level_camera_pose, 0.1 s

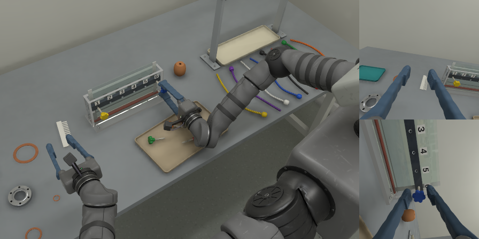R -10 1022 979, -58 -1 81, -2 -100 -2, 37. L -295 914 642, -57 18 81, 82 0 57, 42. Camera 1118, 4 77 63, 100 -5 0
R497756495442499581498400498037 L426728410443518581582500557042

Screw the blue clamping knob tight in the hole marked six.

R497756495442500581520403514020
